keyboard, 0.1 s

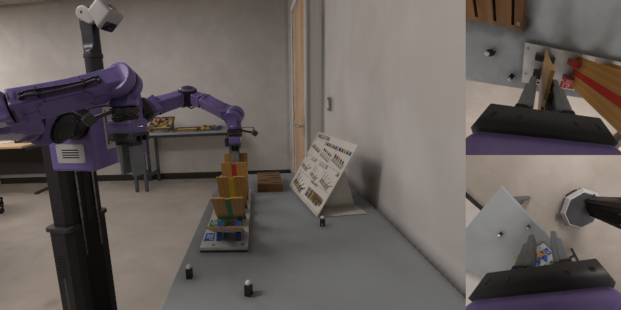R -256 172 766, 0 100 0, -83 0 55, 30. L 1 308 1402, 0 100 0, -7 0 -100, 30. Base. Camera 472, -1 19 98, 100 5 0

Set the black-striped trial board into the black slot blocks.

-
